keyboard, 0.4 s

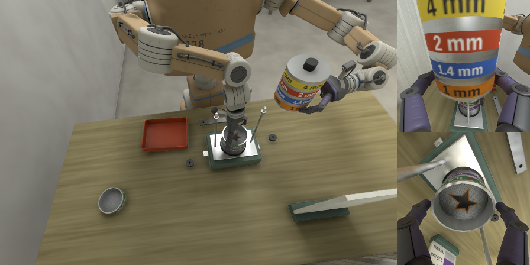R 105 630 343, 9 99 -5, 46 0 89, 116, tips 0 -67 146, 0 66 147. L 259 424 359, -98 0 -22, -22 0 98, 91, tips 0 56 146, 0 -52 147. Base. Camera 774, -5 87 50, 100 6 0

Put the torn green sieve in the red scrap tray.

R> f1 x22 thumb 0 14 0 index 0 -11 0 L> x15
